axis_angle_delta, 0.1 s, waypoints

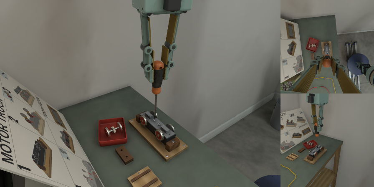R 656 -442 237, 0 -2 -100, -97 24 0, 32. Camera 977 -64 477, -48 -69 -54, -82 57 0

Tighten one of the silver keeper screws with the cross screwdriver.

position: -0.1 0.0 -0.1; rotation: 0.00 0.00 1.00 29.3; gripper: 0.0
